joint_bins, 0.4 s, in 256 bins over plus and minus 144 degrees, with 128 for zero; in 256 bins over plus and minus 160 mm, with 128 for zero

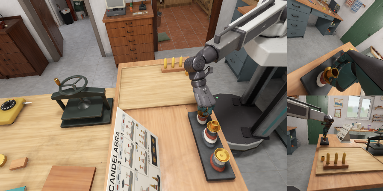R joints -43 82 118 37 -76 -84, 416 490 916, 0 -1 -100, -50 87 -1, 21, tips 13 28 122, 24 64 123, 6 63 122, -8 28 65, -16 31 57. Torso joints 697. Base. Camera 579 987 1532, 17 -67 -72, -98 -15 -9

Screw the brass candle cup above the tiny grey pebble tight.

123 127 72 111 151 173 16 128 129 126 128 128 128 128 128 128 128 128 128 128 128 128 128 128 128 128
